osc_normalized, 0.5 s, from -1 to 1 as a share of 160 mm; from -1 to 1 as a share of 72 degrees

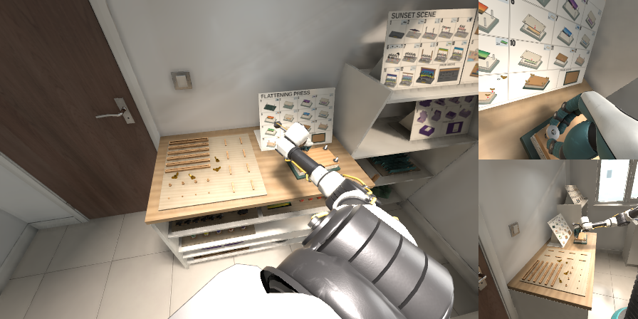R 375 -689 78, 8 -3 -100, 9 -100 4, 14, tips 15 31 124, 24 62 126, 6 58 125, -10 42 56, -22 42 51. Base. Head -40 46. Camera 54 -58 707, 53 -44 -72, -64 -77 0

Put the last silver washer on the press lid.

[0.002, 0.002, -0.060, 0.000, 0.000, 0.000, 1.00, -0.011, -0.054, 0.016, 0.008, 0.046, 0.018, 0.000, 0.000, 0.000, 0.000, 0.000, 0.000, 0.000, 0.000, 0.000, 0.000, 0.000, 0.000, 0.000, 0.000]
